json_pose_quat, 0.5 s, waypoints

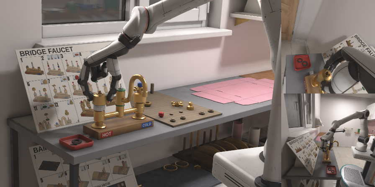R 513 434 139, 0 1 -100, 46 89 1, 40, tips 21 34 177, 34 96 178, 9 94 177, -15 61 80, -31 59 73. Base. Camera -927 921 559, 88 -39 -26, -39 -92 4
{"arm": {"position": [0.513, 0.434, 0.139], "rotation": [0.004, -0.236, -0.972, -0.005], "gripper": 0.040, "thumb": [0.021, 0.034, 0.177], "index": [0.034, 0.096, 0.178], "middle": [0.009, 0.094, 0.177], "ring": [-0.015, 0.061, 0.080], "little": [-0.031, 0.059, 0.073]}, "base": [0.000, 0.000, 0.000]}

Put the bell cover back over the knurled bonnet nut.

{"arm": {"position": [0.513, 0.434, 0.131], "rotation": [0.007, -0.236, -0.972, -0.003], "gripper": 0.025, "thumb": [0.022, 0.046, 0.174], "index": [0.033, 0.090, 0.176], "middle": [0.009, 0.089, 0.175], "ring": [-0.015, 0.062, 0.079], "little": [-0.030, 0.059, 0.073]}}
